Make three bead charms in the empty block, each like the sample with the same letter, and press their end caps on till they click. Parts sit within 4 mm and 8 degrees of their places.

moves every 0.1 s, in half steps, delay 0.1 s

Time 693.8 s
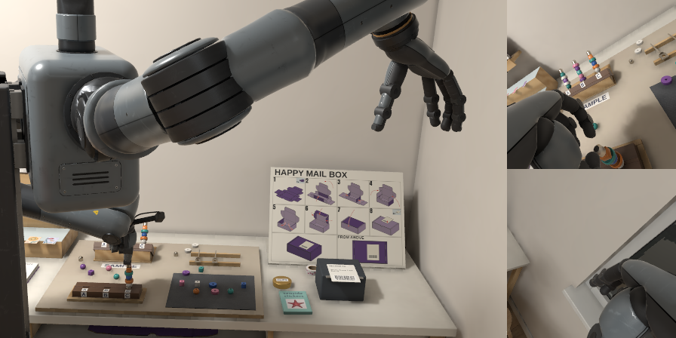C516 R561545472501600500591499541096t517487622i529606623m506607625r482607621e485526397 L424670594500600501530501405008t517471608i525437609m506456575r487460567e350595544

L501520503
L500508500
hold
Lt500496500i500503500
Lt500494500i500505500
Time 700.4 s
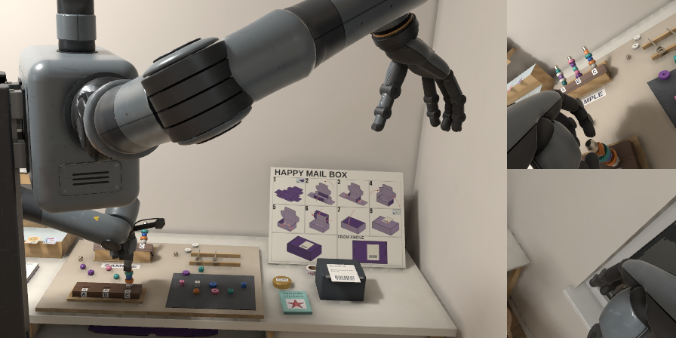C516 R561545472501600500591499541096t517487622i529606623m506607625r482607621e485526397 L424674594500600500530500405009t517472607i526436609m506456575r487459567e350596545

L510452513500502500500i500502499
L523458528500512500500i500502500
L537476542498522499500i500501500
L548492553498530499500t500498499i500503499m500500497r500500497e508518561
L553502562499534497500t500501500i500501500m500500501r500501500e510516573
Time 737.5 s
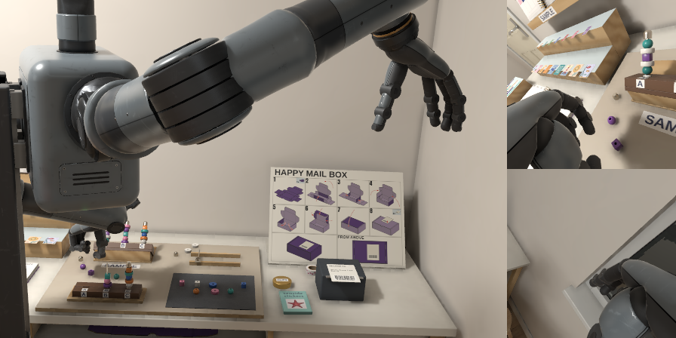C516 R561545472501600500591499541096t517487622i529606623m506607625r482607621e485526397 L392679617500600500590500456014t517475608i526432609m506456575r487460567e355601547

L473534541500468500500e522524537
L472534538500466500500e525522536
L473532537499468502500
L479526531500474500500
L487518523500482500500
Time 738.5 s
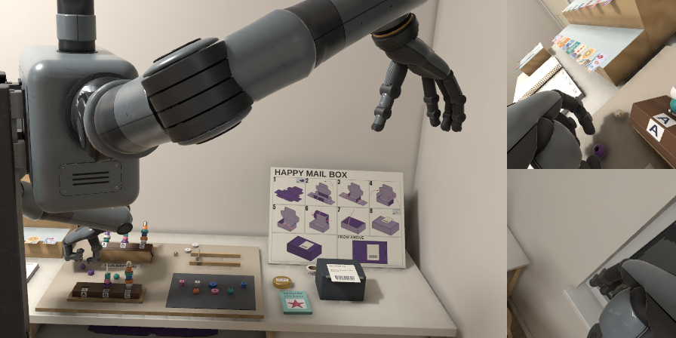C516 R561545472501600500591499541096t517487622i529606623m506607625r482607621e485526397 L384689628500600500599500489014t517475608i526432609m506456575r487460567e363608556

L500502500
L499512497
L499522497t500497500i500503499
L501526498t500495500i500506499
L501522498
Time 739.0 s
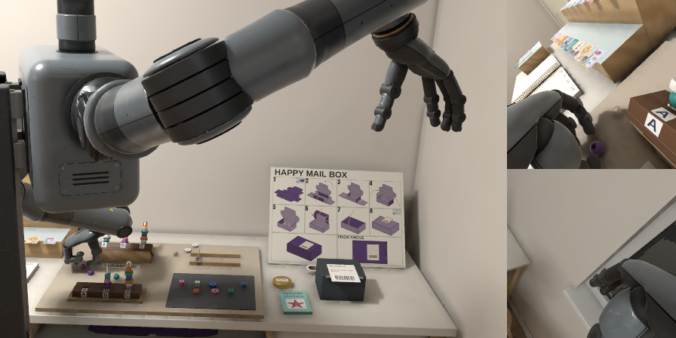C516 R561545472501600500591499541096t517487622i529606623m506607625r482607621e485526397 L384693628500600500599500489011t517472608i526435609m506456575r487460567e364609557

L500512500i500505500
Li500504500
Lt500499500i500504500
Lt500498500i500505500
Lt500501499i500501499
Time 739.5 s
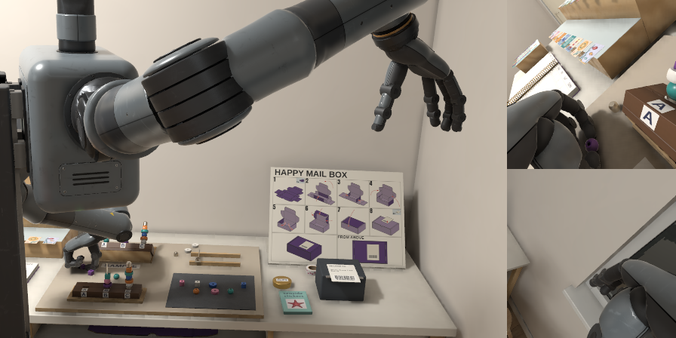C516 R561545472501600500591499541096t517487622i529606623m506607625r482607621e485526397 L384695628500600500599500489005t517470608i525441609m506456575r487460567e365609557

Lt500498498i500502498m500500498r500500498
L501496498t501495497i500504497m500500497r500500497
L506474491t501495498
L510452485500502500500t501495499i500505499m500500497r500500497e482490485
L516450476500512500500t501495499m500500497r500500497e475482482
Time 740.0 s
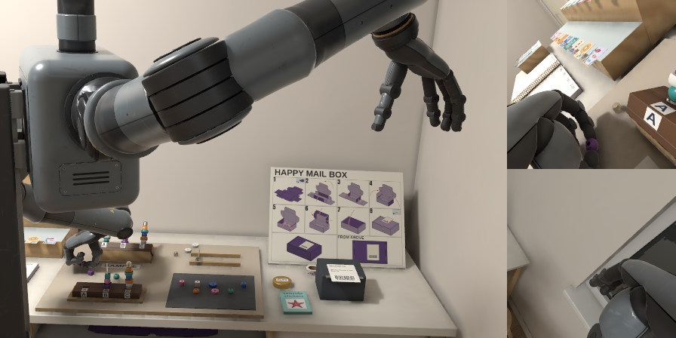C516 R561545472501600500591499541096t517487622i529606623m506607625r482607621e485526397 L385689626500600500599500488004t517469607i525442608m506456571r487460564e363608555

L520460471500524500500m500500497r500500497e469476479
L521466468500532500500t501494498i500506497m500500497r500500497
L523468468500536500500
L527468465500536500500m500500497r500499497
L528468462500536500500
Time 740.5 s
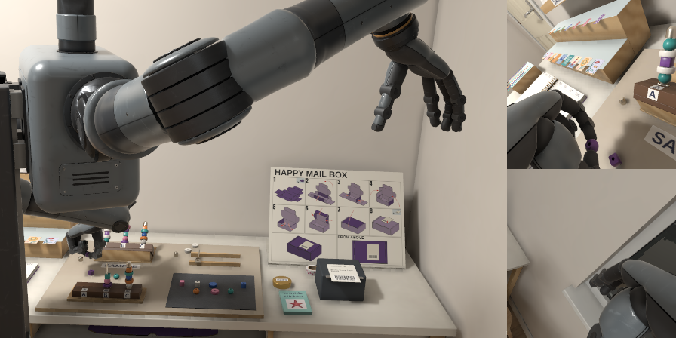C516 R561545472501600500591499541096t517487622i529606623m506607625r482607621e485526397 L392679618500600500592500460003t517469607i525442608m506456567r487459559e354601549

L529466460500536500500i500505498m500500497r500499498
L529466458500536500500t502495499m500499498r500499499e465462495
L530466456500536500500m500499498r500499499e465462501
L529466458500536500500t502494498i500506497r500499499
L529468460500536500500
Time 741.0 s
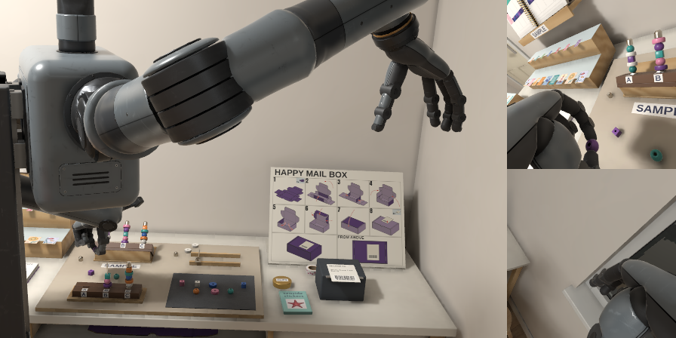C516 R561545472501600500591499541096t517487622i529606623m506607625r482607621e485526397 L400670606500600500573501431004t517469607i525442609m506455564r487458557e345591547

L527472463500536500500
L526476467500536500500t502493498
L523482468498536499500
L521488468498536499500e478466524
L521494469500534500500e481472527
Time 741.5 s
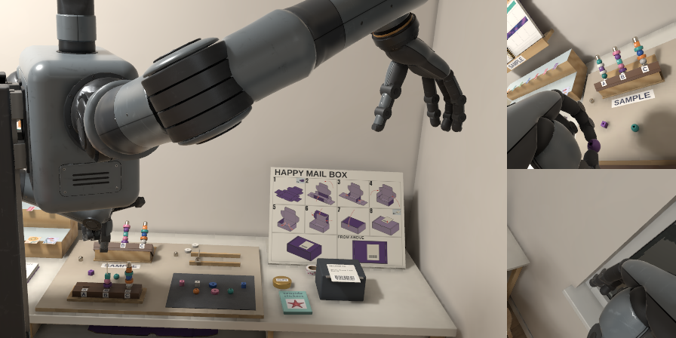C516 R561545472501600500591499541096t517487622i529606623m506607625r482607621e485526397 L407664597500600500545500411002t517468608i525443608m506455563r486457556e339582551

L515506478501528498500
L511516489501520498500
L503512497500510500500
hold
hold
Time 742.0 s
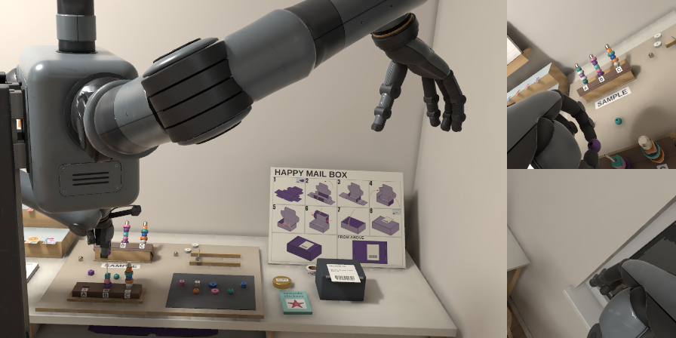C516 R561545472501600500591499541096t517487622i529606623m506607625r482607621e485526397 L409666594500600500530500405002t517468608i525443608m506455563r486457556e338580554

hold
L498508499504500506500
L498518499510500513500
L498520499512500513500
L499518497509500510500
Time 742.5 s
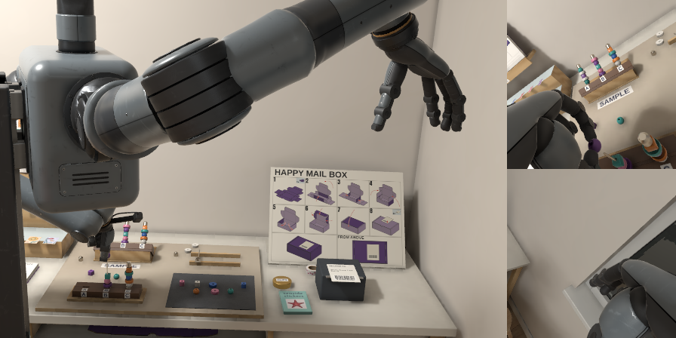C516 R561545472501600500591499541096t517487622i529606623m506607625r482607621e485526397 L409669594493600506530508405002t517468608i525443608m506455563r486457556e340584554

L498518499506500507500
L500518500
L500520500
L500520500499500497500t501496498i500504498
L500518500500500494500t501498499i500503499m500500501r500500501
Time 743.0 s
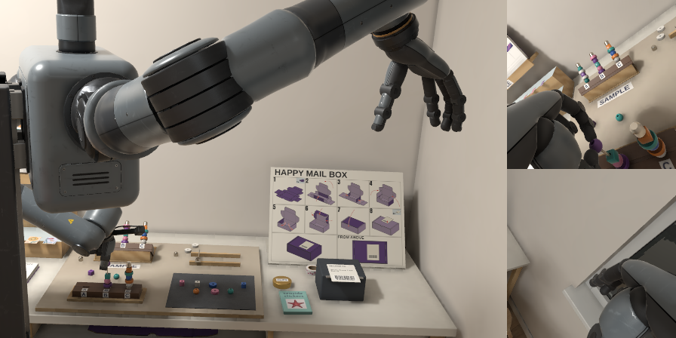C516 R561545472501600500591499541096t517487622i529606623m506607625r482607621e485526397 L409674594491599509529511405002t517468608i525443608m506455563r486457556e342588553

L500516500500500489500i500502499
L500520500501502487500t500499500i500501500
L497522501500502489500t500499500i500499500m500500499r500500499e496492511
L498514499498500493500t500501500i500499500m500500499r500500499
Lt500502500i500498500
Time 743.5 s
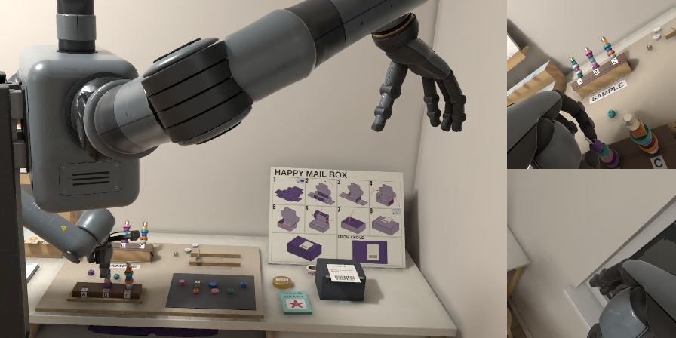C516 R561545472501600500591499541096t517487622i529606623m506607625r482607621e485526397 L409678594500600509530509405004t517469608i525442609m506455563r486457557e341586555

Lt500503500i500497500
Lt500505500i500494500m500500502r500501502
Lt500504500m500501506r500501505
Lt500501500m500502507r500501505
L499494502t500501500i500497500m500501507r500501506
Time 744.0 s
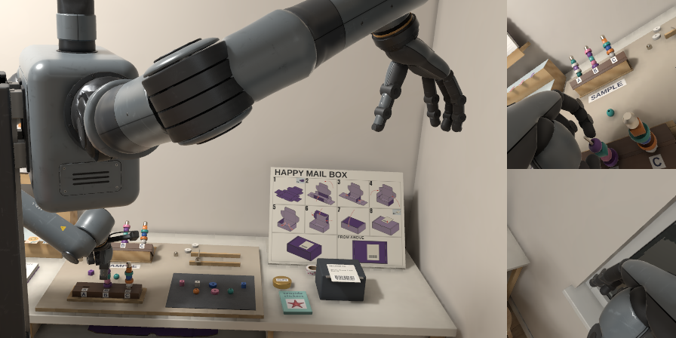C516 R561545472501600500591499541096t517487622i529606623m506607625r482607621e485526397 L409679594500600509530508405011t517473608i526436609m506456568r487459561e341586555

L499472502t501504500i501494500m500500506r500501505
L504446501r500501504
L519430501500504500500t500503500r500500503
L537428504500508500500e496494511
L555458509499520502500e507514531
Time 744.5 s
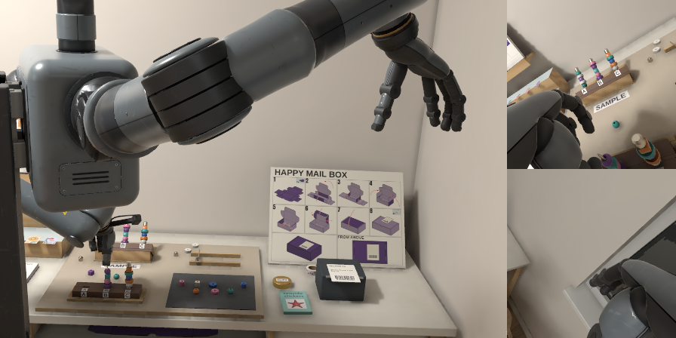C516 R561545472501600500591499541096t517487622i529606623m506607625r482607621e485526397 L413665594500600508527508404017t517477608i526430609m506456574r487460567e339582555

L568494512499532502500e518530541
L581522513497536501500e532544549
L590536512496536500500e543554554
L596540514497536501500
L598542513497538501500
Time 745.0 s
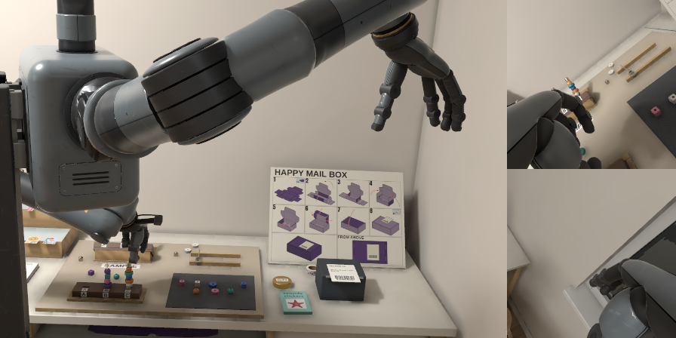C516 R561545472501600500591499541096t517487622i529606623m506607625r482607621e485526397 L435670598501600506495506400018t517477608i526430609m506456574r487459567e349595568

L596542512497538501500
L596542514496538500500e560538554
L596542514496536500500e564534555
L595540516497536501500e567530548
L596540514497536501500e570526545
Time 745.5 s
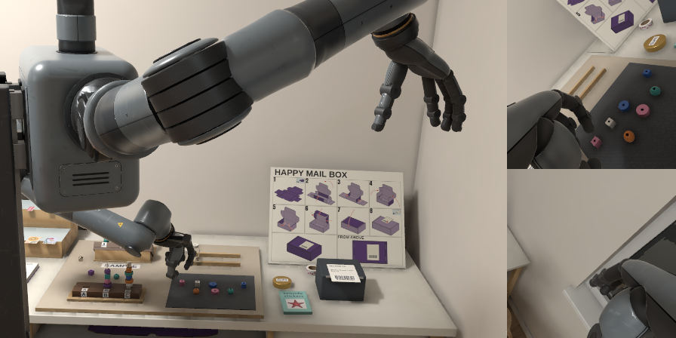C516 R561545472501600500591499541096t517487622i529606623m506607625r482607621e485526397 L462682601500600503461502408018t517477608i526430609m506456574r487459567e367606581

L592540512496536500500
L574532510496530500500
L553522508498520499500
L526512504498510499500
L506502500
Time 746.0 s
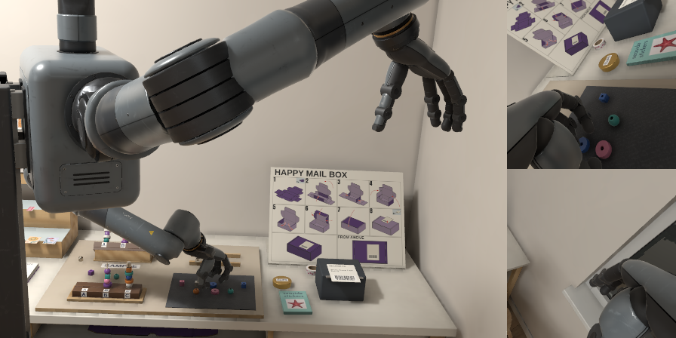C516 R561545472501600500591499541096t517487622i529606623m506607625r482607621e485526397 L480690604500600500441500420018t517477608i526430609m506456574r487459567e381610588

hold
hold
L498514499
L498526499t500497500i500503500
L499526497t500495500i499505500
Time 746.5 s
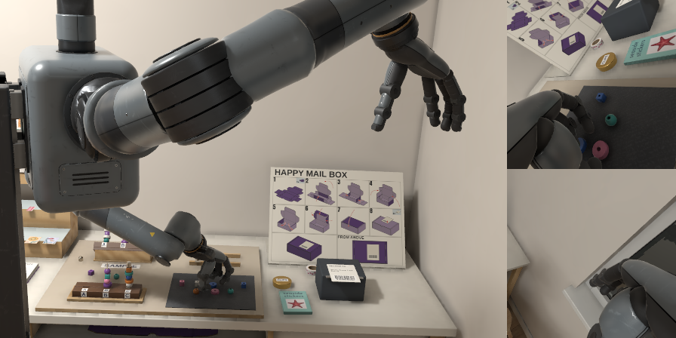C516 R561545472501600500591499541096t517487622i529606623m506607625r482607621e485526397 L479692604500600500441500420017t517477608i526430609m506456574r487459567e381611588

L500522500
L500512500i499505500
Li499505500
Lt500499500i499505500
Lt500498500i499505500
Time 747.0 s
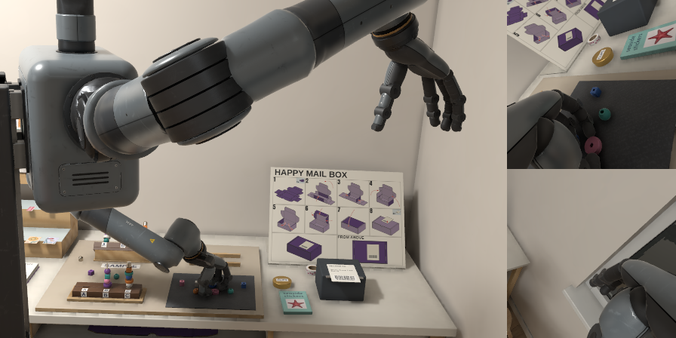C516 R561545472501600500591499541096t517487622i529606623m506607625r482607621e485526397 L479695603500600500441500420008t517472608i525438609m506456574r487459567e382611587

Lt501500499i500501499
Lt501498499i500502498m500500498r500500498
L498496499t501496498i500504497m500500497r500500497
L492474499m500500497
L484452498t500495498i499506498m500500497r500500497e473482513
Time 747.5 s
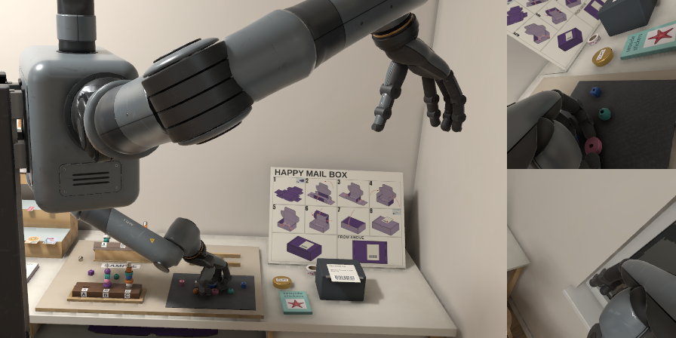C516 R561545472501600500591499541096t517487622i529606623m506607625r482607621e485526397 L479693603500600499441500420007t517471607i525439608m506456572r487459564e381611587

L465442497500490500500m500500497r500500497e458478507
L445442493500480500500t501495499m500500497
L428450491500472500500m500500497r500500497
L418458489500468500500m500500497
L408464488500466500500e434472461
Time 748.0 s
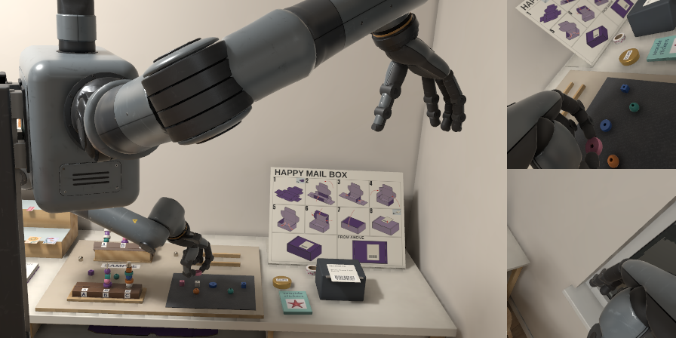C516 R561545472501600500591499541096t517487622i529606623m506607625r482607621e485526397 L463678601500600499457500410006t517471607i525440609m506456567r487459560e366605583

L404466488502464501500m500500497r500499497e434466459
L404466488501464503500e436462455
L402466487499464502500e437456452
L402468487500464500500m500499499r500499499e440452451
L404468488500466500500e442446449
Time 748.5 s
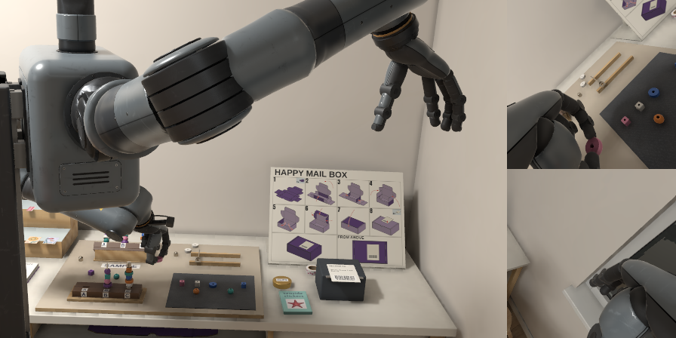C516 R561545472501600500591499541096t517487622i529606623m506607625r482607621e485526397 L437669598500600500489500401006t517471607i525440609m506456564r487458557e348593571

L406468489499466502500e449444450
L410472488499464502500e455444450
L418480489500464500500e468452451
L432490493500468500500e479464455
L451508494502474501500e490484464
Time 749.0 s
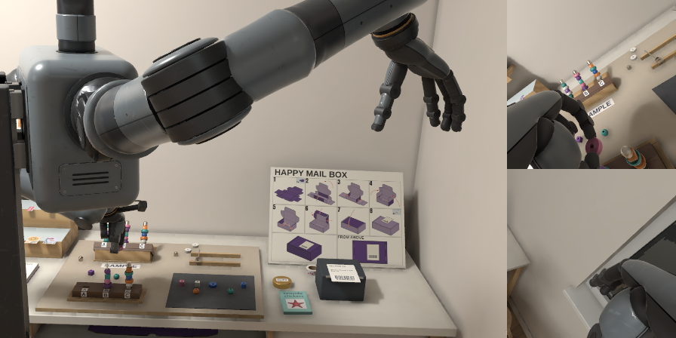C516 R561545472501600500591499541096t517487622i529606623m506607625r482607621e485526397 L413662595501600500521499402007t517471607i525440609m506455564r486458557e337579558

L467522496501482503500e501500477
L484518498499490502500e503504488
Le501502498
hold
L500500500
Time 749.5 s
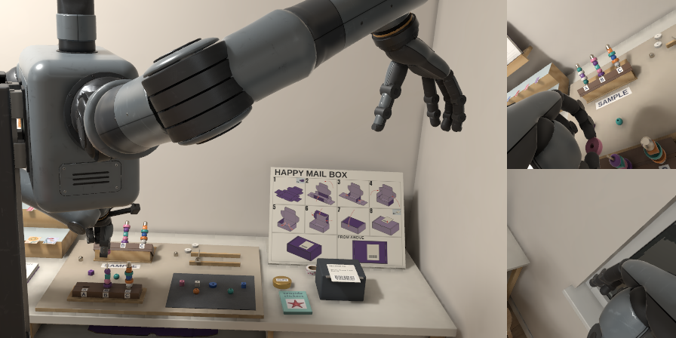C516 R561545472501600500591499541096t517487622i529606623m506607625r482607621e485526397 L409665594500600500530500405007t517471607i525440609m506455564r486458557e337579555

L500504500
L503518497
L504530495
L503532497
L500526500t500496498i500504498
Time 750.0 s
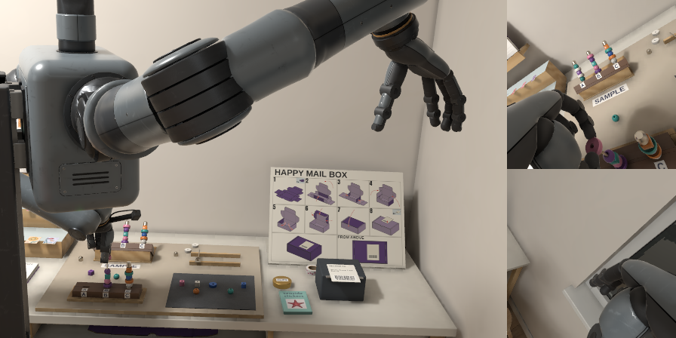C516 R561545472501600500591499541096t517487622i529606623m506607625r482607621e485526397 L410670594500600500530500405007t517471607i525440609m506455564r486458557e339582554

L500524500t500499500i500501500
L500524500t500501500i500499500
L500518500t500502500i500499500
L500506500t500503500i500498500
Lt500503500i500497500
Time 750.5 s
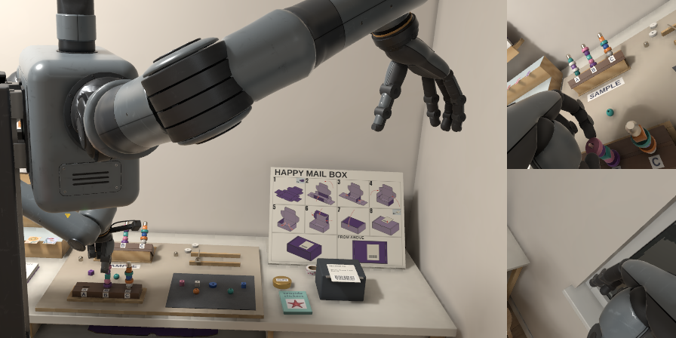C516 R561545472501600500591499541096t517487622i529606623m506607625r482607621e485526397 L410675594500600500530500405009t517473607i525438609m506455564r486458557e340584554

Lt500504500i500495500m500500501r500500501
Lt500502500i500495500m500501505r500501505
L500496500t500498500i500499500m500502507
L499474502t501497500m500501507r500501505e491488505
L503452508i500501500m500500506r500501505e487480506
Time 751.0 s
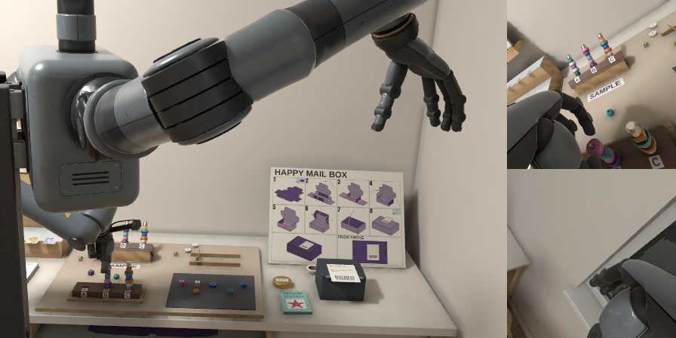C516 R561545472501600500591499541096t517487622i529606623m506607625r482607621e485526397 L410673594500600500530500405012t517474607i526434609m506457570r487459562e339583555

L517448533m500499504r500501505e499496514
L534458561e512520529
L547484578e527544541
L549510588m500500501e540554546
L548522590e547554551
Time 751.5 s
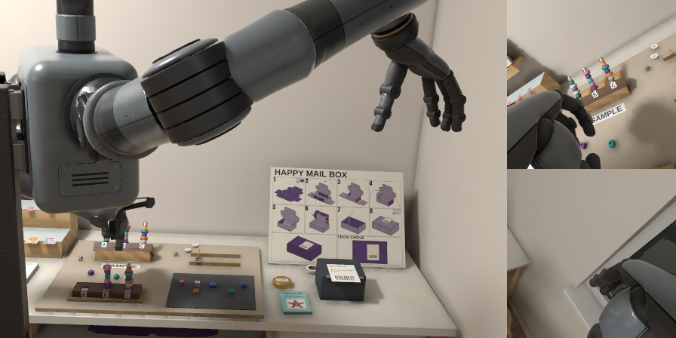C516 R561545472501600500591499541096t517487622i529606623m506607625r482607621e485526397 L419666610500600500530500405011t518473607i526434609m506456574r487460567e344590563

L549524588e550550552
L548524586e552546553
L548522586e554540554
L549524588e557534552
L549526588e559528551
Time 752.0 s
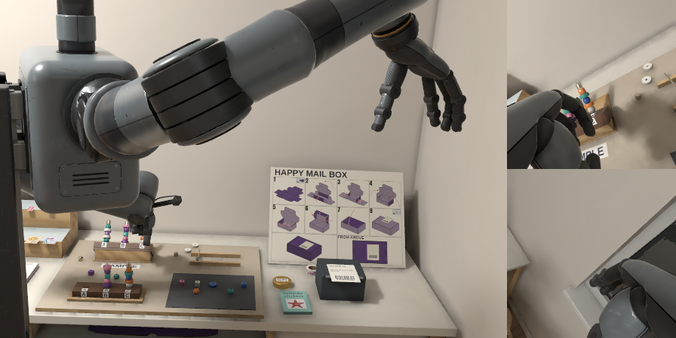C516 R561545472501600500591499541096t517487622i529606623m506607625r482607621e485526397 L432673634500600499530499405011t518473607i526434609m506456575r487460567e359602578

L547526587e562524550
L546530585e563522546
L543542577e566520541
L538552567e566518535
L524552542e550514520
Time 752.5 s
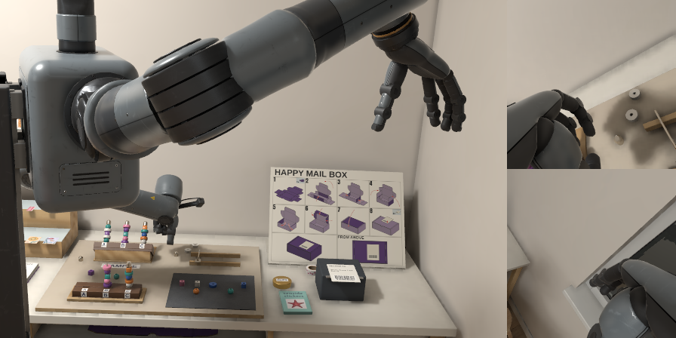C516 R561545472501600500591499541096t517487622i529606623m506607625r482607621e485526397 L444684656500600499530499405011t518473607i526434609m506456575r487460567e377608590

L512546520e531510508
L502528505
hold
hold
hold
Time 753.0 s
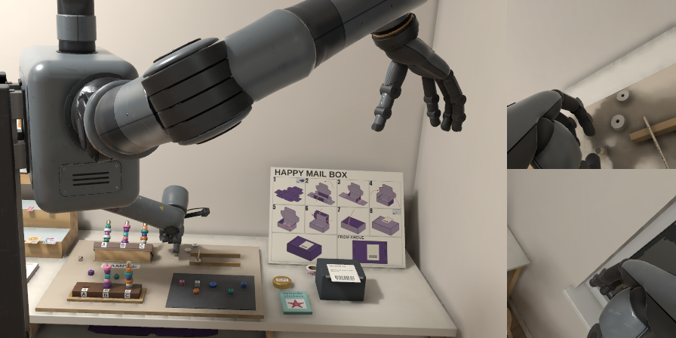C516 R561545472501600500591499541096t517487622i529606623m506607625r482607621e485526397 L445690659500600500530500405011t518473607i526434609m506456575r487460567e381609591

L499512497
L500524496t500498500i500503500
L501526496t500495500i500505500
L500522500
L500512500i500505500
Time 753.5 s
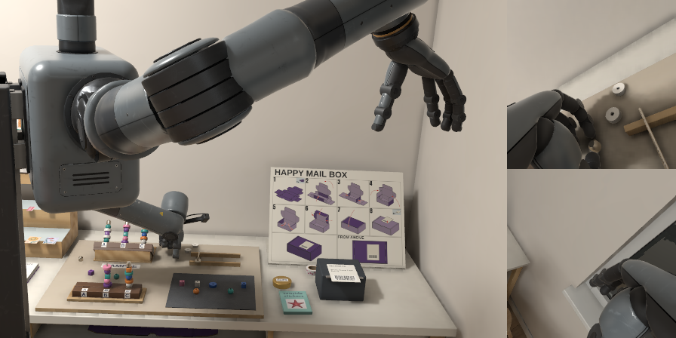C516 R561545472501600500591499541096t517487622i529606623m506607625r482607621e485526397 L445695658500600500530500405005t518469607i525439609m506456575r487460567e383610590

Li500505500
Li500505500
Lt500503500i500501500
Lt500500499i500501499m500500499r500500499
Lt501496498i500503498m500500497r500500497
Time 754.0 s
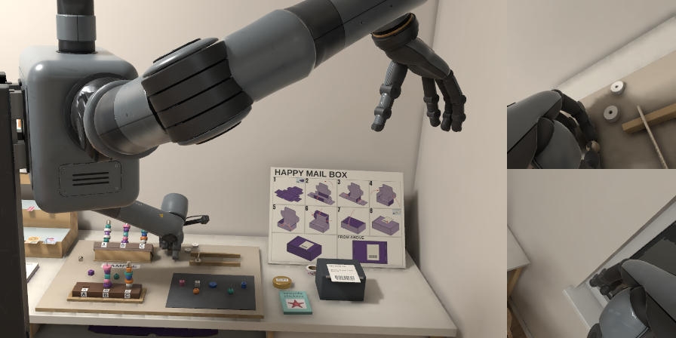C516 R561545472501600500591499541096t517487622i529606623m506607625r482607621e485526397 L445695658500600500530500405004t517470607i525442609m506456575r487460566e383610590

L500496500i500504497
L498474499m500500497r500500497
L495450496t500495499i499505498m500500497r500500497
L488430480m500500497r500500497
L480422464m500500497r500500497e444480489
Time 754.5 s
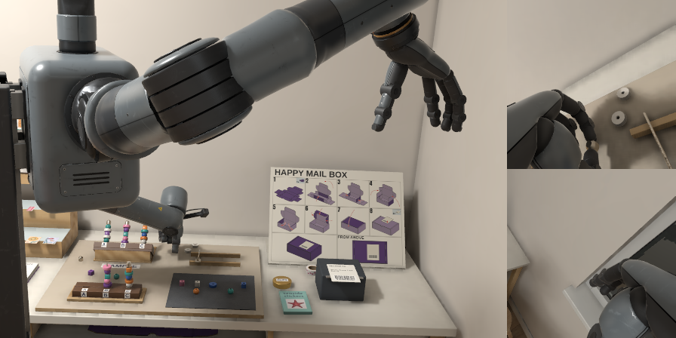C516 R561545472501600500591499541096t517487622i529606623m506607625r482607621e485526397 L444686656500600500530500405001t517467607i525444608m506456570r487460562e378609589

L468432444t501495499i500506498m500500497r500500497e438478478
L459452428m500500497e437478464
L454468420t501494498m500500497r500499498e436478455
L451480416e440478451
L450486414m500499498r500499498e443476448
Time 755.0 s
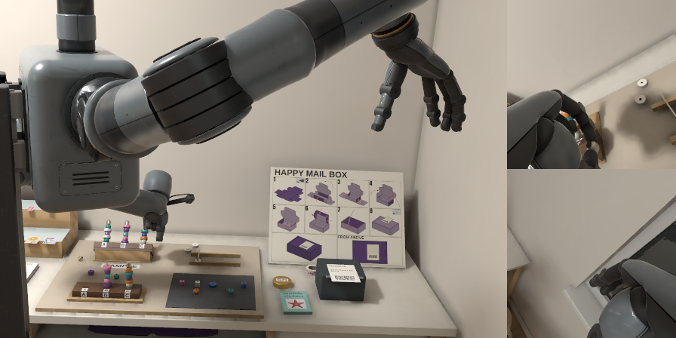C516 R561545472501600500591499541096t517487622i529606623m506607625r482607621e485526397 L434673637500600500530500405001t516467607i525444609m506456565r487459558e361602579

L452488414e445470448
L452486414e447466449
L452486414t502494498m500500499r500499499e450462448
L450486414e453456449
L452486414e455452450
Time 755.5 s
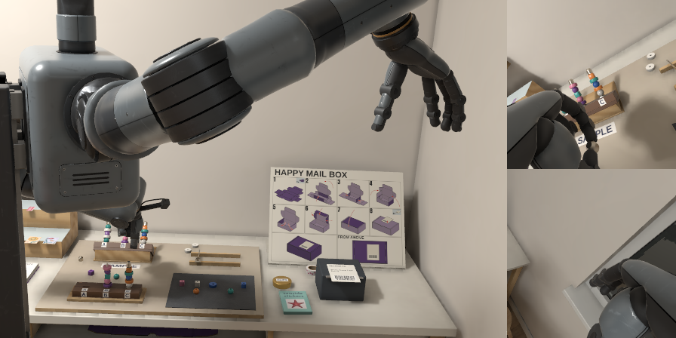C516 R561545472501600500591499541096t517487622i529606623m506607625r482607621e485526397 L420669614500600500530500405001t516467607i525444609m506455564r486458556e346592565

L453488417e461450452
L455488422e464448456
L465490437e472456467
L474494456
L487496478
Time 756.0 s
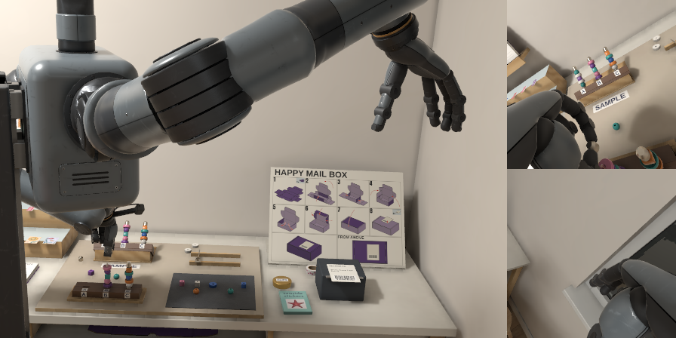C516 R561545472501600500591499541096t517487622i529606623m506607625r482607621e485526397 L410666596500600500530500405001t516467607i525444609m506455563r486457556e339582556

hold
L500502500
hold
L500500500
hold
L500508500
